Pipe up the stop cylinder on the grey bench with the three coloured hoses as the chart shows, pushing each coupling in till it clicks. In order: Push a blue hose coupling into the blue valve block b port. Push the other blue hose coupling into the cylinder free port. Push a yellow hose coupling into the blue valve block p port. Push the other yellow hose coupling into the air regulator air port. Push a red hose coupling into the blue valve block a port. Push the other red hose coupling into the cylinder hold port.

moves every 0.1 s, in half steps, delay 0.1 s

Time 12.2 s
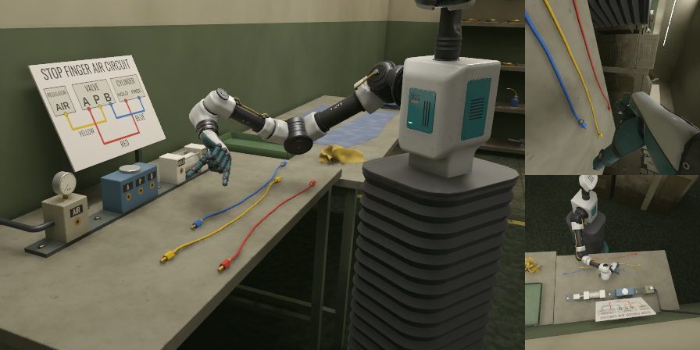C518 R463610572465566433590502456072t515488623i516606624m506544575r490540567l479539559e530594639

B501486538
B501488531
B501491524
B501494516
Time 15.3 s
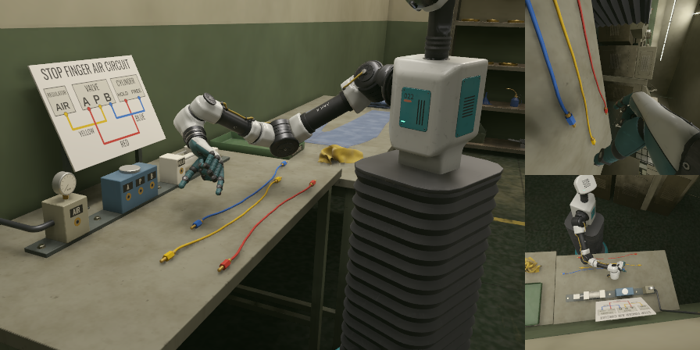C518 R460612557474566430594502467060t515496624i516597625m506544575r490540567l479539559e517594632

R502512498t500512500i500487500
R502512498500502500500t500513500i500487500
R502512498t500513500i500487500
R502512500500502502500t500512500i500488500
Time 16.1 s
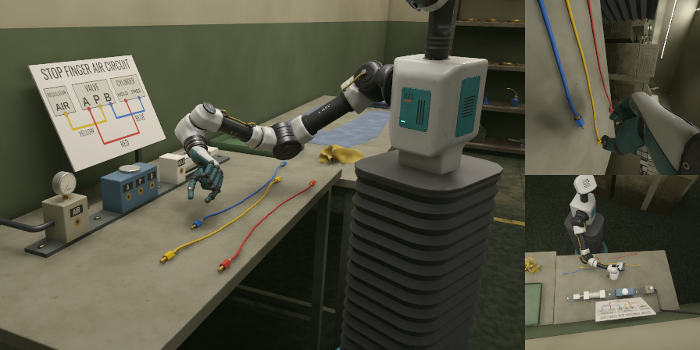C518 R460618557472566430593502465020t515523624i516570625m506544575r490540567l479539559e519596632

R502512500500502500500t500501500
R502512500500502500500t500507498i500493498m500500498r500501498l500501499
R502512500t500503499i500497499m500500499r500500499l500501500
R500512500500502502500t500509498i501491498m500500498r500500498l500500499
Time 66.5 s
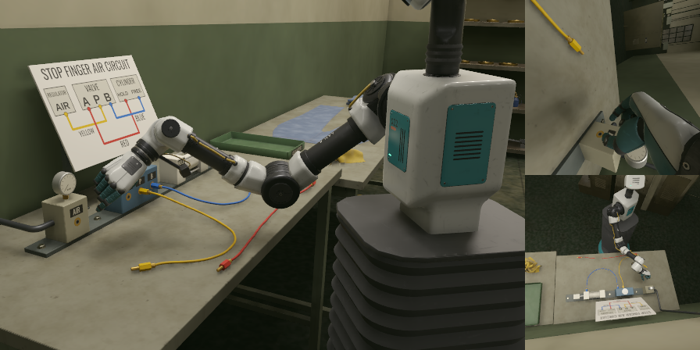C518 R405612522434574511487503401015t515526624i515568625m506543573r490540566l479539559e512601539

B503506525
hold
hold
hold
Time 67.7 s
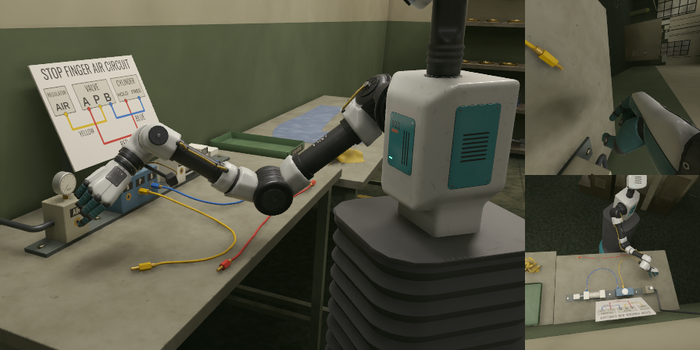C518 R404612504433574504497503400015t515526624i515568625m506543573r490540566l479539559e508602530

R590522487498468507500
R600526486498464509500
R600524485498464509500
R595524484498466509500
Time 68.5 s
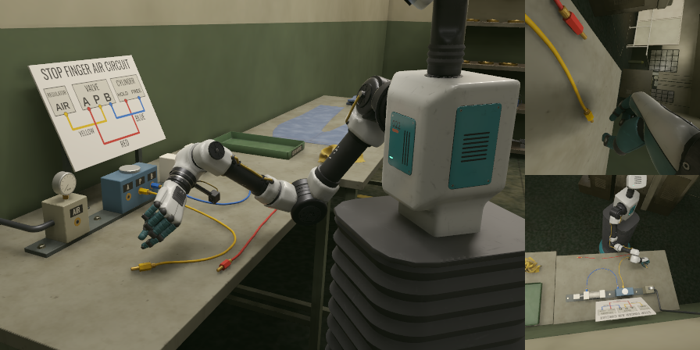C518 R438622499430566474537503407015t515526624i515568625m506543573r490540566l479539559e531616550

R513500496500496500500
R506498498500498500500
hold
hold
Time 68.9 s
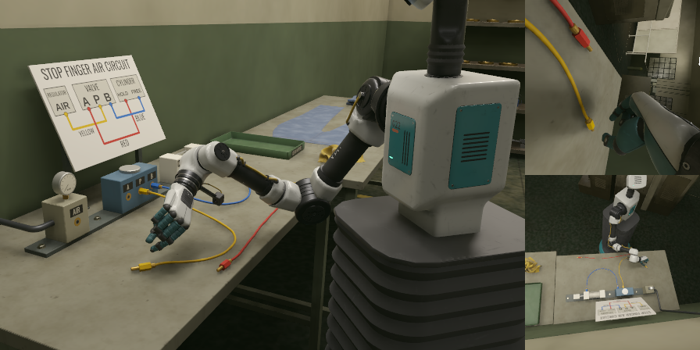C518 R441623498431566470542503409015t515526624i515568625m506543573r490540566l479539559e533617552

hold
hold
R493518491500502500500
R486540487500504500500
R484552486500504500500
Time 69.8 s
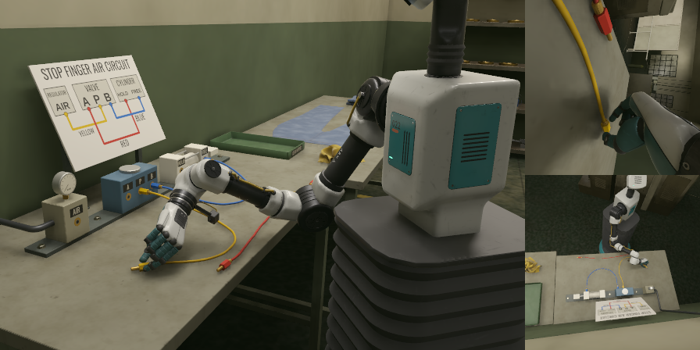C518 R437635496430565472539503408010t515529624i515565625m506543574r490540566l479539559e535619545

Ri501495500
Rt500504500i501494500m500500501
Rt500502500i501496499
Rt501509497i502489496m500500498r500500498l500501498
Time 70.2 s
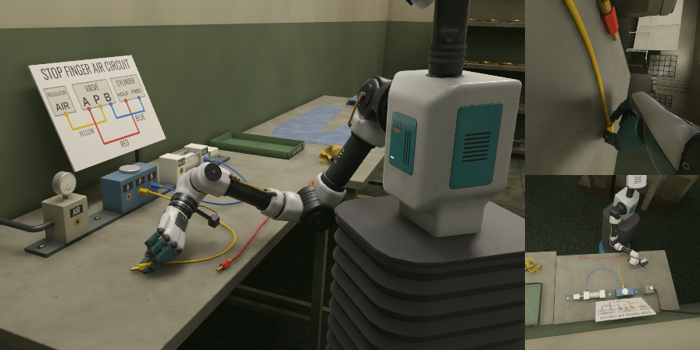C518 R438636495429564471539502408007t515531625i515562626m506543574r490540566l479539559e535619545

Rt501516494i503483493m500500497r500500497l501500497
Rt501517494i503481493l501500497
Ri503480493m500500497r500500497l501501497
Rm500500497r500500497l501501498
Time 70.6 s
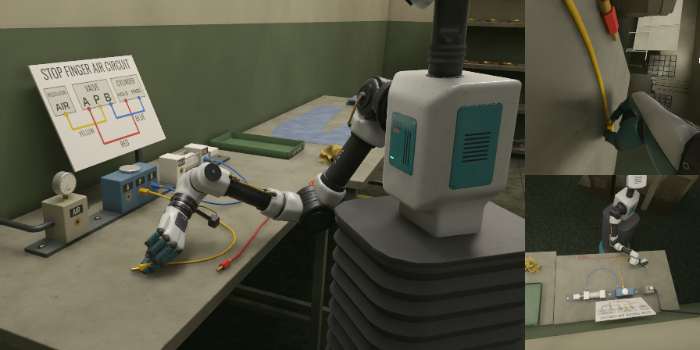C518 R437636495429564471539502408004t516534624i515561625m506543572r490540563l479539557e535620545

R501492504m500500497l500500498
R501468502m500500497r500501497l500500498
R493438504502506499500
R482416509501514498500t501511497i502488496m500500497r500501497l500501498
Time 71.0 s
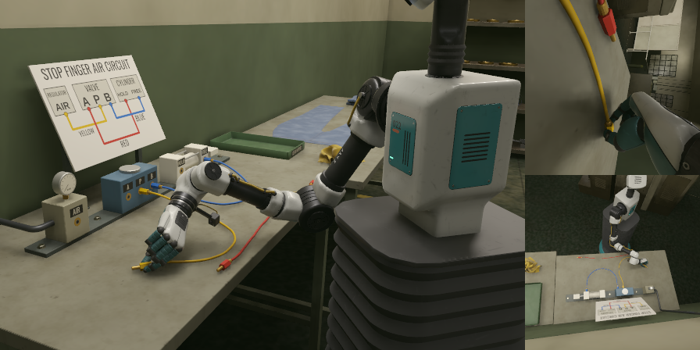C518 R437634496430565472539502408004t515533624i516560625m506544568r490540560l479540554e535619546

R472424518501524496500t500507498i501493498m500500497r500501497l500501498
R459450526499532496500m500500497
R450476531499538496500t500509497i502492497m500500497r500501499l500501499
R447486532501540498500i501492497m500501498r500501499
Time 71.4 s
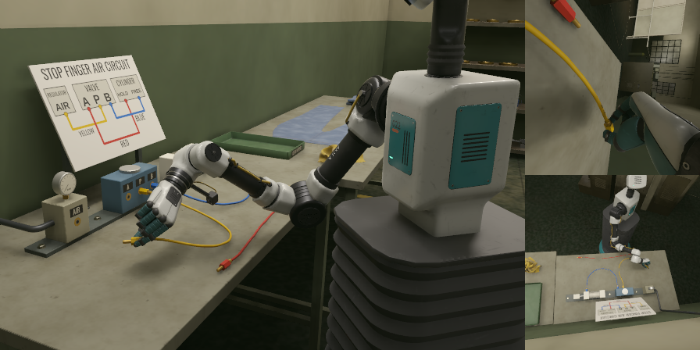C518 R431621500428567482525502403005t516532624i516560625m506544565r490541557l478541552e529616546

R448484531501538498500t500511497i502490497
R450486531501538498500t500513496i501488496r500501499
R449484533501540498500t500514495i502486495
R448486531501540496500t501516495i503484494
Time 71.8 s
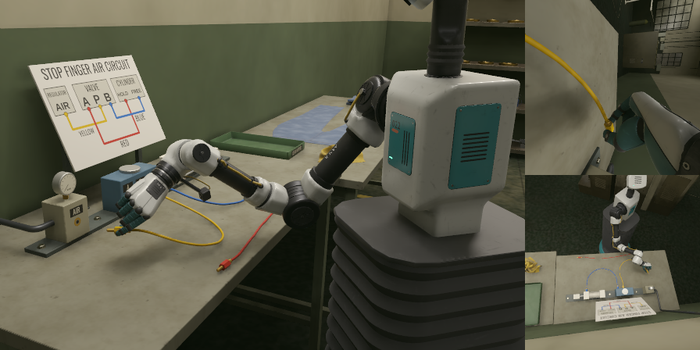C518 R420619507428569502499502400005t516533624i516560625m506545563r490542556l478542551e524615541

R447484532499540496500t501517494i503483493
R448486531499538498500
R458486526501532498500
R470488519501524498500t501518494i503484494
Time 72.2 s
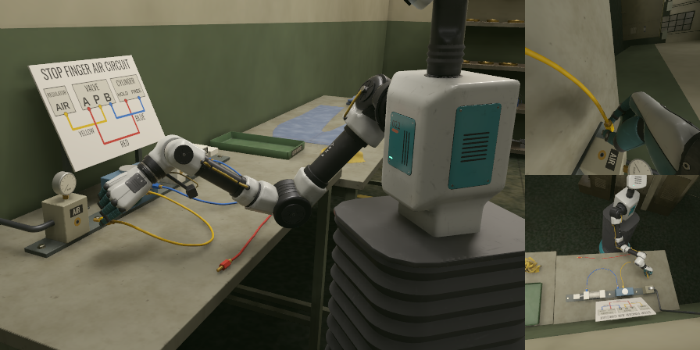C518 R409616515433571521472501404004t516533624i516559625m506545563r490543556l478542551e518611534

R482490509502516499500
R493496504t500515495i502487495
R498496501t500509498i501492498m500500499
Rt500508498i501494498
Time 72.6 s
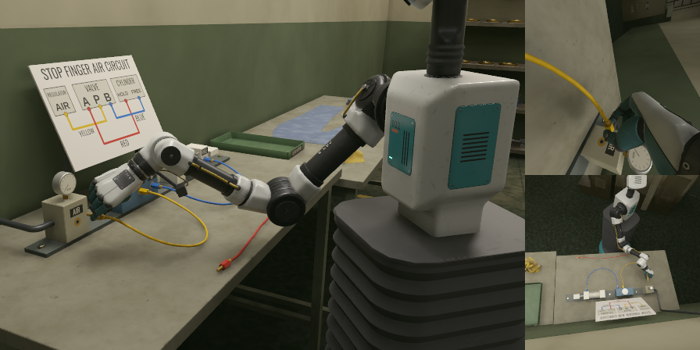C518 R404615518437572530460503408004t516533624i516559625m506545563r490543556l478542551e515609531

hold
Ri501493498
Rm500500501
hold
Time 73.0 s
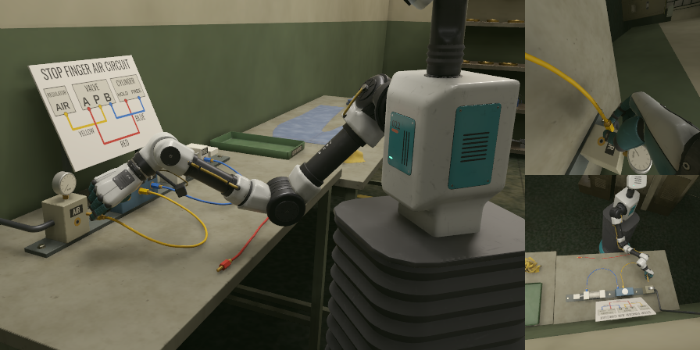C518 R404615518437572530460503408005t516532624i516560625m506545562r490543556l478542551e515609531

hold
R504496499
hold
hold
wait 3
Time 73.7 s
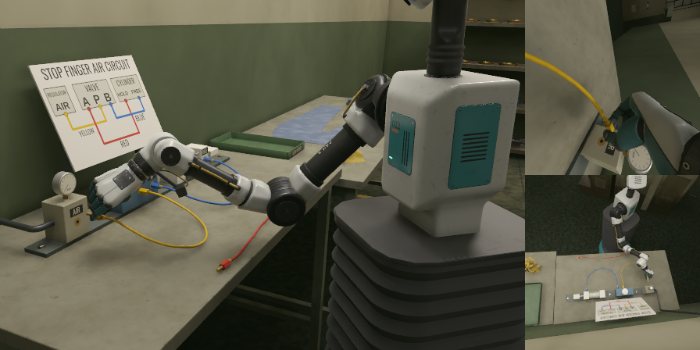C518 R404615518437572530460503408005t516533624i516560625m506545563r490543556l478542551e515609531

hold
hold
hold
hold
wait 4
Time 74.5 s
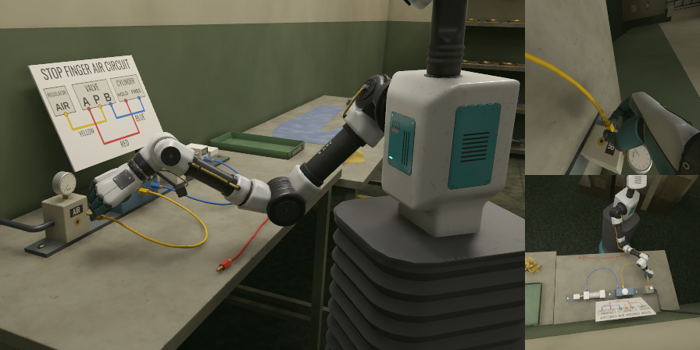C518 R404615518437572530460503408005t516533624i516560625m506545563r490543556l478542551e515609531

hold
hold
hold
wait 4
R495510505500502500500
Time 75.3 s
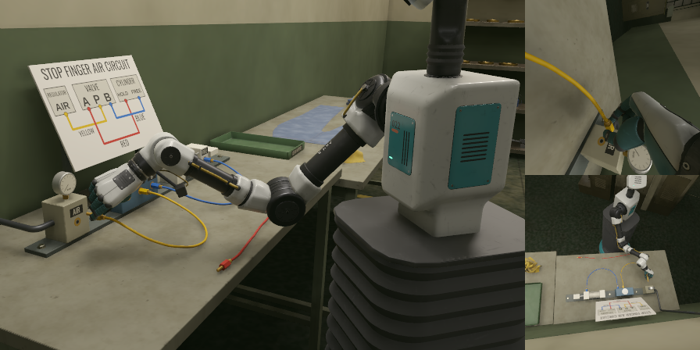C518 R404615518437572530460503408005t516533624i516560625m506545563r490543556l478542551e515609531

R487524514500504500500
R481532520499504498500
R479530520
R480522516498502501500
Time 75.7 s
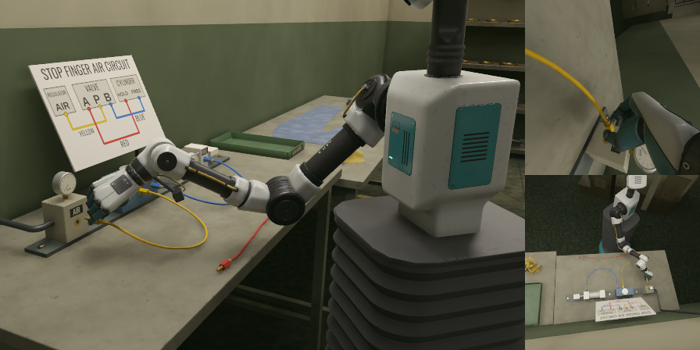C518 R402620521438572531458503409005t516533624i516560625m506545563r490543556l478542551e514608532

R482510511
R486500508
R489496505
R493496504
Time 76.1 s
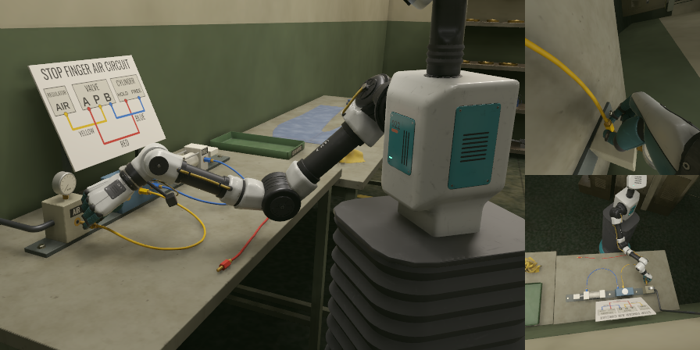C518 R397624524438572531458502409005t516533624i516560625m506545563r490543556l478542551e512606533

R493494504
R493496504
R494496502
R496496501
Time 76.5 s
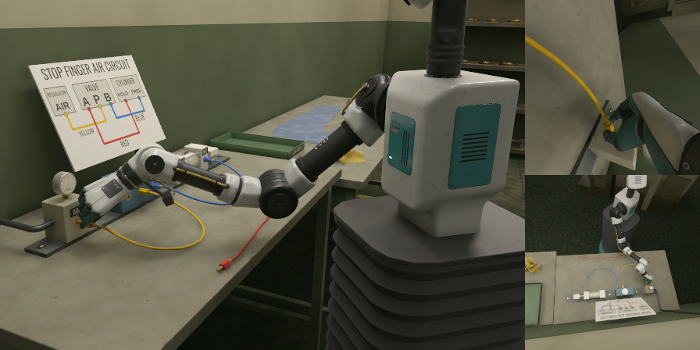C518 R395624525438572531458502409005t516533624i516560625m506545563r490543556l478542551e510605533

R499496502
hold
Rt501509498i501491498
Rt500511497i501489497
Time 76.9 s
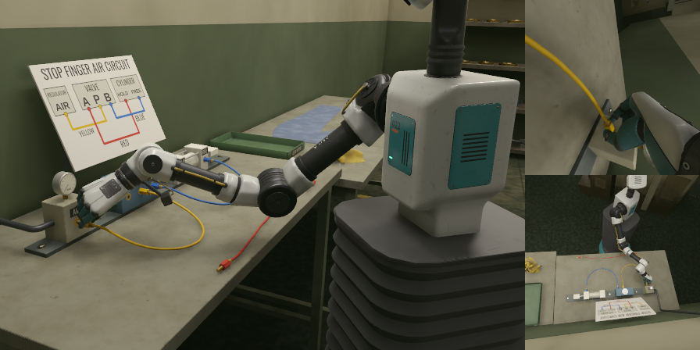C518 R395624525438572531458502409005t516533624i516560625m506545563r490543556l478542551e510604533

Rt501512496i502487496
Rt501514495i502486495
R500494500t501517494i503483494
Ri503482493
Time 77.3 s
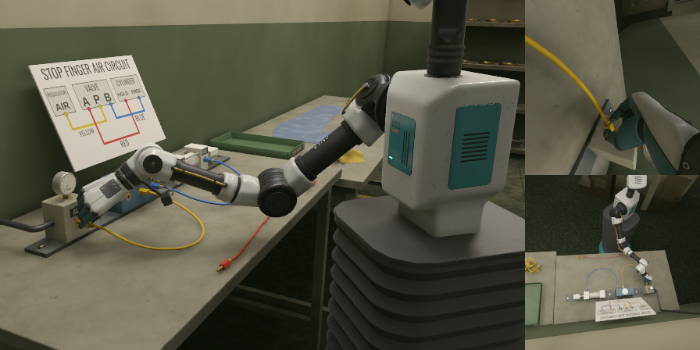C518 R395624525438572531458502409004t516534624i516560625m506545563r490543556l478542551e510604533

R499494502
R497496503
R495496504
R495496504
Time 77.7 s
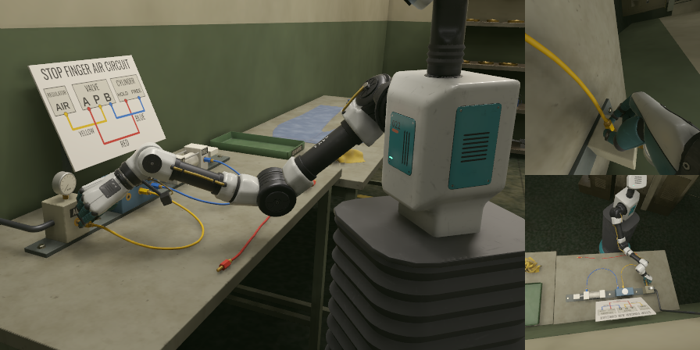C518 R394624526438573530458502409004t516534624i516559625m506545563r490543556l478542551e509603533

hold
hold
hold
hold
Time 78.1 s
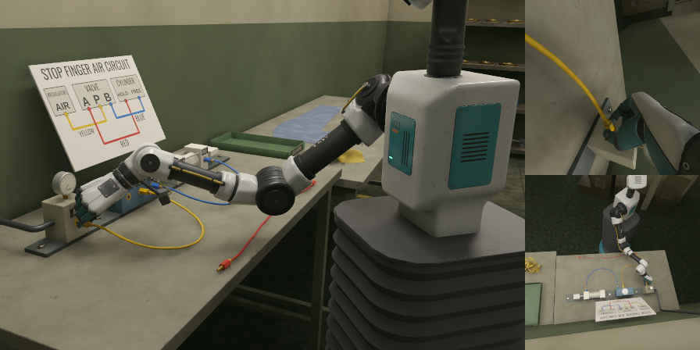C518 R393624526438572530458502409004t516534624i516559625m506545563r490543556l478542551e509603533

Rt503527488i505474488r500500501
R500496500t504537481i507464480
Rt505538480i508464479r499500500
R499496502i508463479
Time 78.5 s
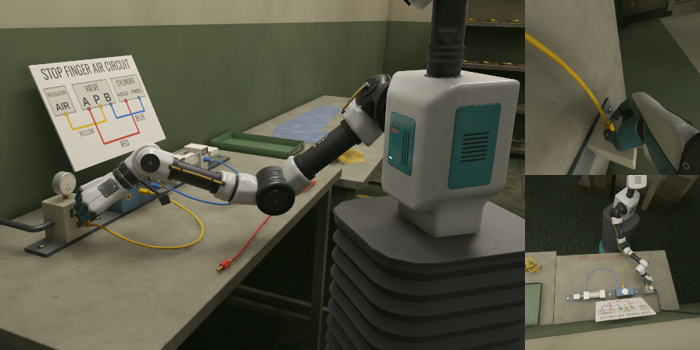C518 R393624526438572531458502409003t516535624i516559625m506545563r490543557l478542551e508603533

R497496505500498500500
R494494508t504537480i508463478
R492494508499500498500
R490494507499504498500
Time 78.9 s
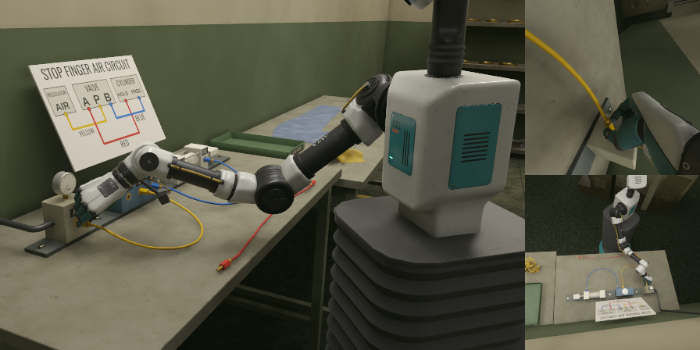C518 R393624526438573530459502409002t517535623i516559625m506545563r489543556l478542551e508602534

R488494508502506499500
R488496508503506503500
R487498512504502507500
R485498514502498508500
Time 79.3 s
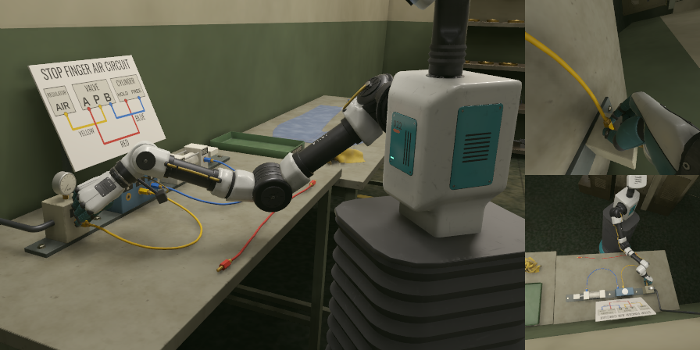C518 R392624526440574531457503410002t519535624i516559625m506545563r489543556l478542551e506600532

R485498514
R487496514500500500500
R485496514501502498500
hold
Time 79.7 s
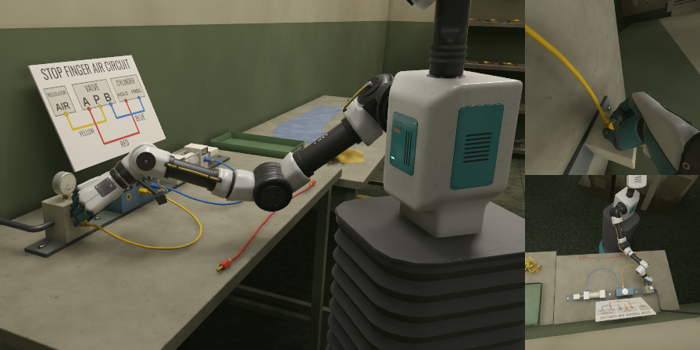C518 R391624527438572530458502409002t519535624i516559625m506545563r489543556l478542551e506600533

hold
R497496505
R506496498
R507496496
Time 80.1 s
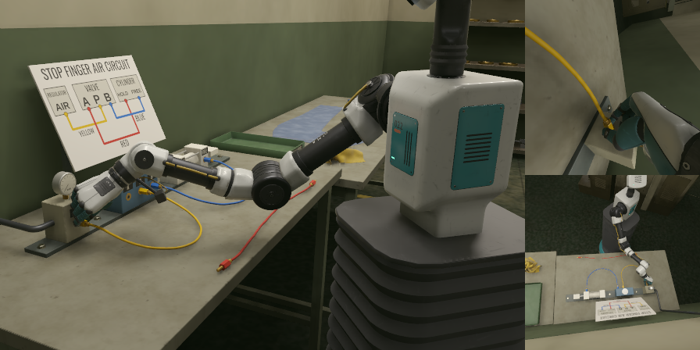C518 R391623527439573530458503409002t519535624i516559625m506545563r489543556l478542551e506600533

R508496498
R506496498
R504496499t502529487i505471486
Rt501510497i502489497
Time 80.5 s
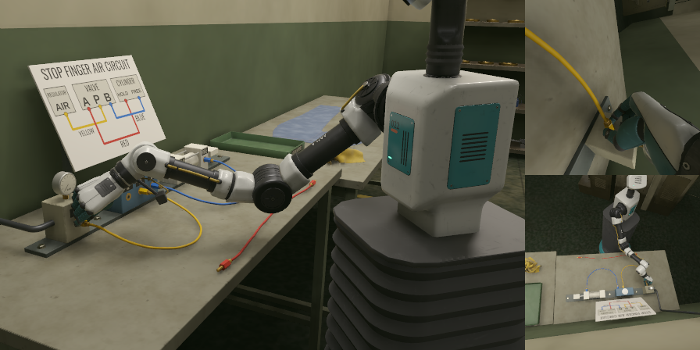C518 R391624527438573531458503409002t517535624i516559625m506545563r489543556l478542551e507601533

Rt500499500i500501500
R502496499t500497500i499503500
Rt500495499i499504499
Rt499493500i499506500m500498503r500499502l500499501
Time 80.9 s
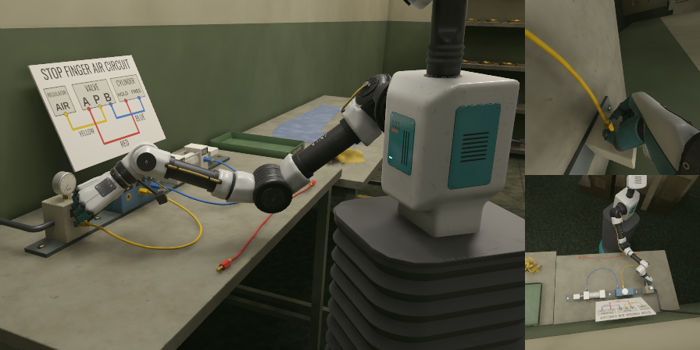C518 R391624527439572531457503410006t517532624i516561625m506545563r489543556l478542551e507601533

Rt498495500i499506500m500497505r500498506l501498505
Rt498498501i499502501m500499507r500500505l500499504
R505492496t499499500i500501500m500500504r500499503
R509478495t499499500m500500503r500500502l500500502
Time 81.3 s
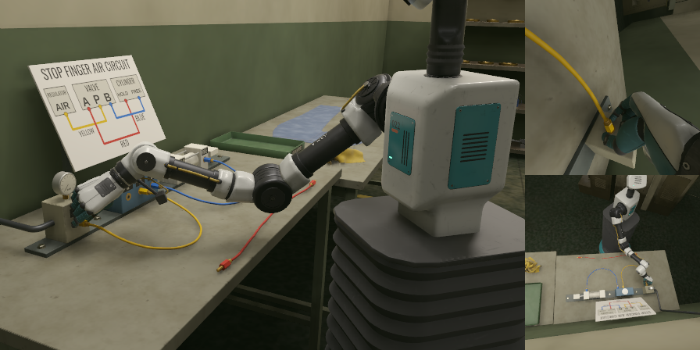C518 R391624527439573531457503410013t516527624i515568625m506542568r490541561l478540555e507601533

R517462493m500500502
R528452488m500500502r500500502
R539452483m500500502r500500502l501500502
R539462483m500500502
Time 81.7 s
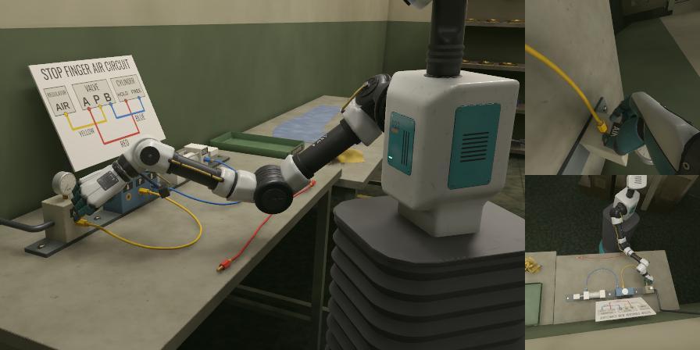C518 R394618526438572531457503410014t515526624i515568625m506542571r490541563l478540557e508602533

R530474488r500500502
R517484493m500501502l500500501
R509492495
Rr500499501l500499501
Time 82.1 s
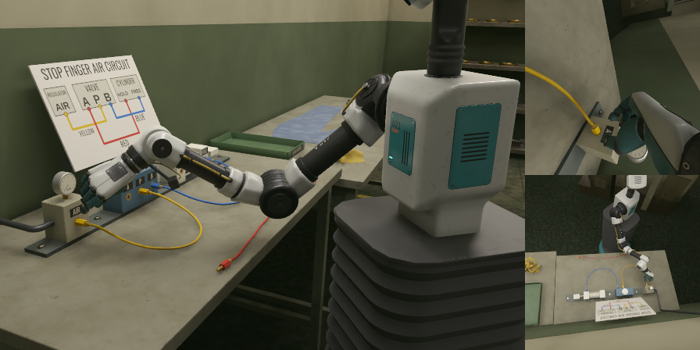C518 R400612523438572531457503410014t515526624i515568625m507542573r490541565l478540559e511605533

hold
hold
Rl501500500 B496499500
B486495500
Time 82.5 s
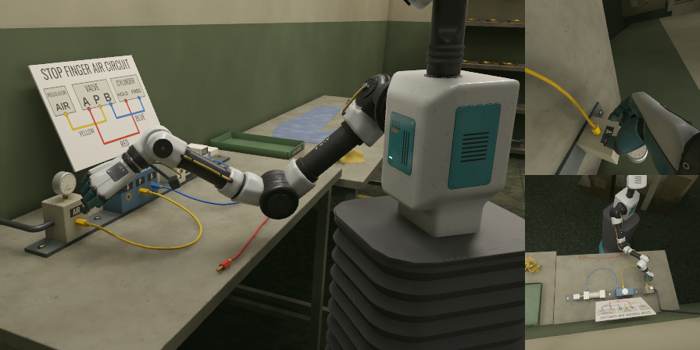C518 R400613523439573531457503410015t515526624i515568625m507543574r490540566l478539560e511605533

B474490500
B467487500
B469488500
R502494499 B480492500
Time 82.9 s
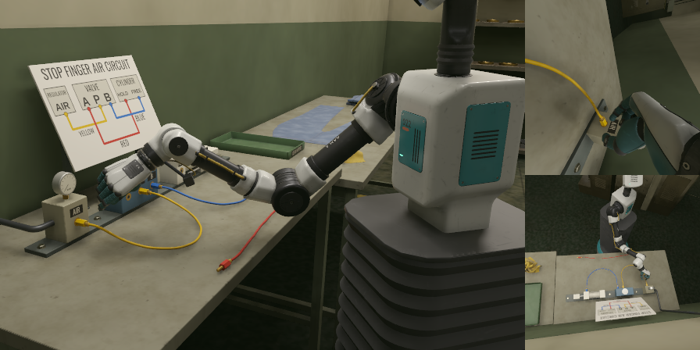C518 R410612530438572531457503410015t515526624i515568625m507543574r490540566l479539560e519605539

hold
hold
hold
hold
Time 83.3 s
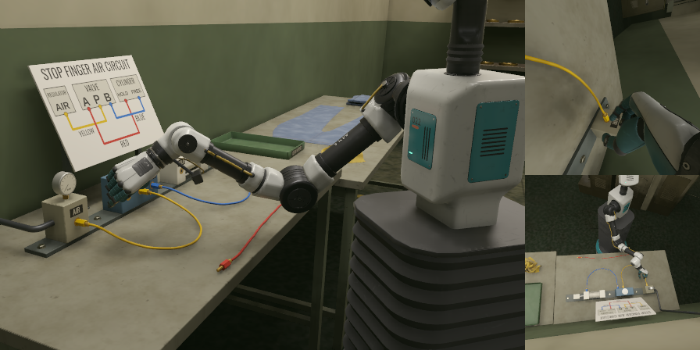C518 R412613531439573531458503410015t515526624i515568625m507543574r490540566l479539560e522605541

hold
hold
hold
hold
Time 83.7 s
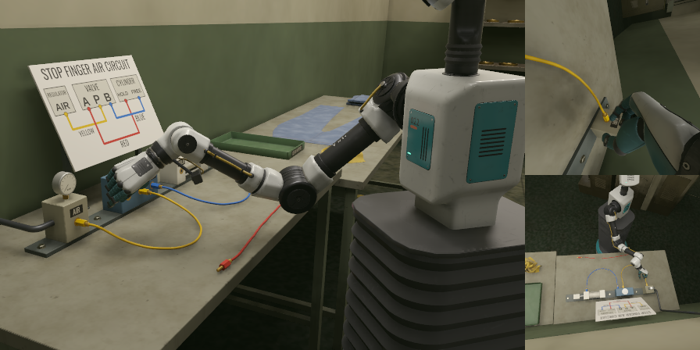C518 R412612532438572531457503410015t515526624i515568625m507543574r490540566l479539560e523605542

hold
R517498493500490500500
R537500490501480502500
R554504487499472502500
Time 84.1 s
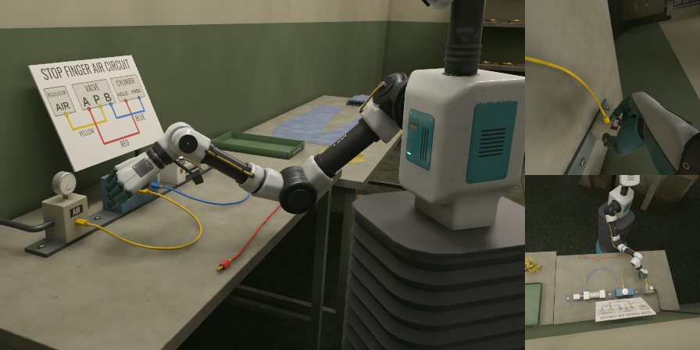C518 R414613531437573528461503408015t515526624i515568625m507543574r490540566l479539560e523605543

R563506480499466502500
R564506478499462502500
R566506477499460502500
R566506477499460502500
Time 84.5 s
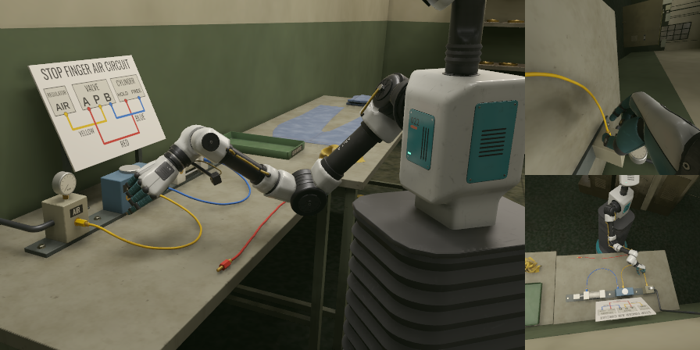C518 R425614527431571512484502401015t515526624i515568625m507543574r490540566l479539560e531610552

R566506477499460502500
R566506477499460502500
R566506477498460501500
R564508478498460501500
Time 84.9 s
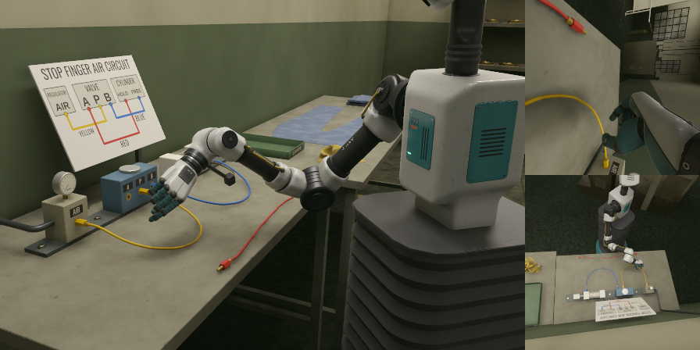C518 R439616522429570493511501401015t515526624i515568625m507543574r490540566l479539560e538612563

R564506478499460502500
R564506478499460502500
R564506478499460502500
R562508478498460501500
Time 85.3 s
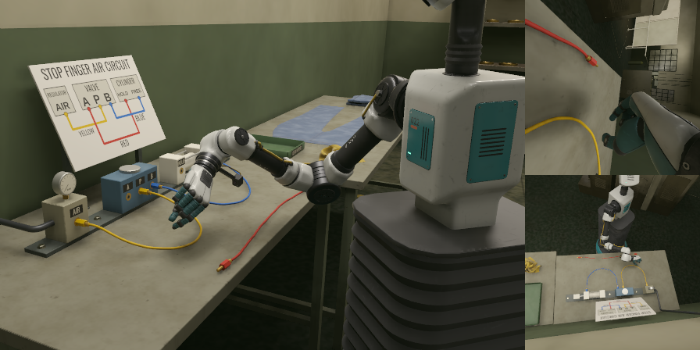C518 R452618517432568473538501408015t515526624i515568625m507543574r490540566l479539560e543610572

R564506476498460501500
R562506476501460502500
R564506476499460502500
R564508476499460502500
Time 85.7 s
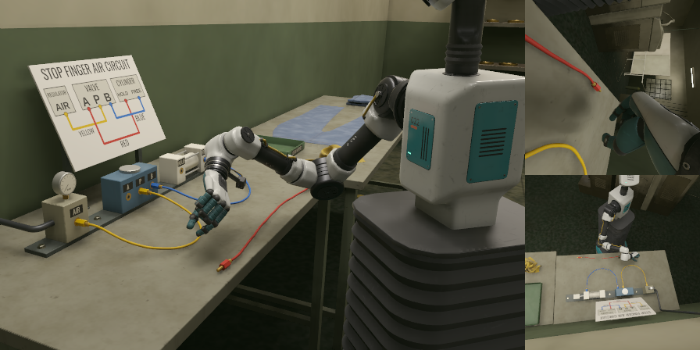C518 R465620512441567455562502422015t515526624i515568625m507543574r490540566l479539560e546609577

R562508476499462502500
R560506477501462502500
R554504479500464500500
R543504482500470500500
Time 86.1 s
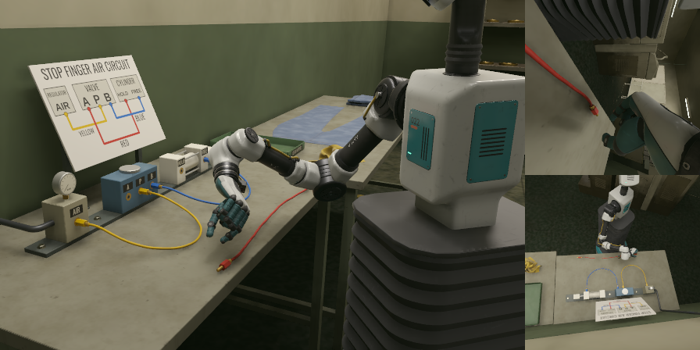C518 R478622507454566440581503441015t515526624i515568625m507543574r490540566l479539560e548610577

R530502488500480500500
R517500493500490500500
R509498495500496500500
R505498496500498500500
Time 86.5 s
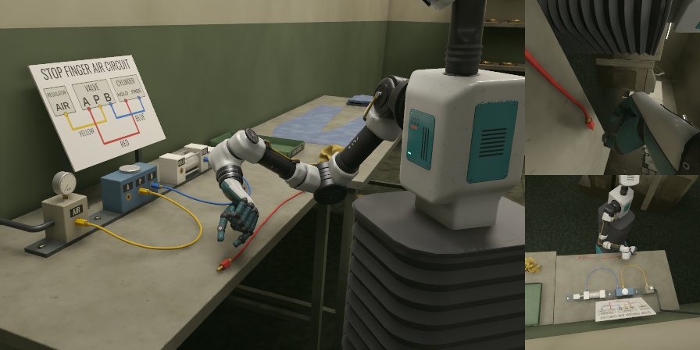C518 R483623505462566435587503451015t515526624i515568625m507543574r490540566l479539560e548612575

hold
hold
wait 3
R498518492
R492538486
